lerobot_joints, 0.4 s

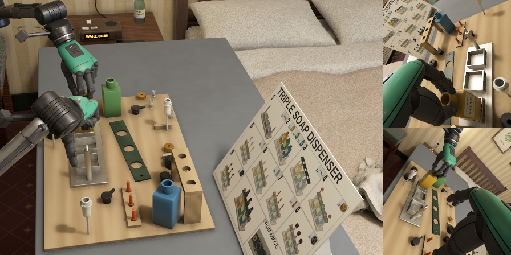R joints 88 74 -50 103 129 -78 -49, 479 -234 239, 14 26 -96, 16 95 28, 96, tips 15 -12 123, 23 106 124, 6 106 125, -10 40 66, -21 39 60. L joints 93 55 -65 116 89 -69 3, 495 90 147, 4 -2 -100, -55 84 -4, 16, tips 15 -29 124, 23 -56 125, 6 -64 125, -10 -43 56, -22 -42 51. Torso joints 168. Base. Camera 483 -1174 902, 20 80 -56, 98 -22 4
{"right_j1.pos": 88.5, "right_j2.pos": 74.0, "right_j3.pos": -49.6, "right_j4.pos": 102.7, "right_j5.pos": 129.2, "right_j6.pos": -77.6, "right_j7.pos": -48.8, "right_grip.pos": 100, "right_thumb_x.pos": 15.1, "right_thumb_y.pos": -12.3, "right_thumb_z.pos": 123.0, "right_index_x.pos": 23.2, "right_index_y.pos": 105.6, "right_index_z.pos": 124.3, "right_middle_x.pos": 5.9, "right_middle_y.pos": 106.4, "right_middle_z.pos": 125.3, "right_ring_x.pos": -9.8, "right_ring_y.pos": 39.9, "right_ring_z.pos": 66.2, "right_little_x.pos": -21.1, "right_little_y.pos": 38.8, "right_little_z.pos": 59.8, "left_j1.pos": 93.4, "left_j2.pos": 55.2, "left_j3.pos": -65.3, "left_j4.pos": 116.2, "left_j5.pos": 89.1, "left_j6.pos": -68.5, "left_j7.pos": 3.0, "left_grip.pos": 17, "left_thumb_x.pos": 15.0, "left_thumb_y.pos": -29.3, "left_thumb_z.pos": 123.9, "left_index_x.pos": 23.2, "left_index_y.pos": -56.5, "left_index_z.pos": 125.0, "left_middle_x.pos": 6.1, "left_middle_y.pos": -64.3, "left_middle_z.pos": 124.8, "left_ring_x.pos": -10.0, "left_ring_y.pos": -43.1, "left_ring_z.pos": 56.0, "left_little_x.pos": -22.0, "left_little_y.pos": -42.1, "left_little_z.pos": 50.9, "t1.pos": 167.8, "forward.pos": 0.0, "left.pos": 0.0, "turn_left.pos": 0.0}

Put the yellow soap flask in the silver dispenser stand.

{"right_j1.pos": 88.5, "right_j2.pos": 74.0, "right_j3.pos": -49.6, "right_j4.pos": 102.7, "right_j5.pos": 129.2, "right_j6.pos": -77.6, "right_j7.pos": -48.8, "right_grip.pos": 100, "right_thumb_x.pos": 14.9, "right_thumb_y.pos": -12.0, "right_thumb_z.pos": 123.1, "right_index_x.pos": 23.1, "right_index_y.pos": 105.8, "right_index_z.pos": 124.2, "right_middle_x.pos": 6.0, "right_middle_y.pos": 106.4, "right_middle_z.pos": 125.3, "right_ring_x.pos": -9.8, "right_ring_y.pos": 40.1, "right_ring_z.pos": 66.5, "right_little_x.pos": -20.9, "right_little_y.pos": 38.8, "right_little_z.pos": 59.7, "left_j1.pos": 92.5, "left_j2.pos": 55.6, "left_j3.pos": -65.8, "left_j4.pos": 116.9, "left_j5.pos": 87.8, "left_j6.pos": -67.5, "left_j7.pos": 3.6, "left_grip.pos": 1, "left_thumb_x.pos": 16.2, "left_thumb_y.pos": -44.3, "left_thumb_z.pos": 119.7, "left_index_x.pos": 22.2, "left_index_y.pos": -51.5, "left_index_z.pos": 123.5, "left_middle_x.pos": 5.8, "left_middle_y.pos": -55.2, "left_middle_z.pos": 121.1, "left_ring_x.pos": -9.8, "left_ring_y.pos": -43.5, "left_ring_z.pos": 55.5, "left_little_x.pos": -21.7, "left_little_y.pos": -42.1, "left_little_z.pos": 50.9, "t1.pos": 167.8, "forward.pos": -0.1, "left.pos": -0.1, "turn_left.pos": 0.0}
